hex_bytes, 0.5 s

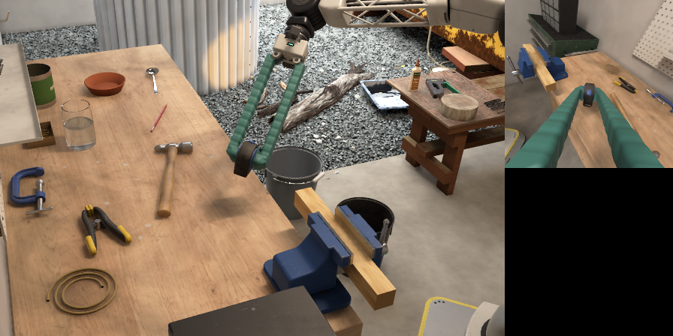R 4 734 1169, -35 62 -70, -93 -13 35, 31. Camera 1749, 1 55 83, 100 -2 0

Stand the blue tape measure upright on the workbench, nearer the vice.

96B577C2CB078616D9FFF
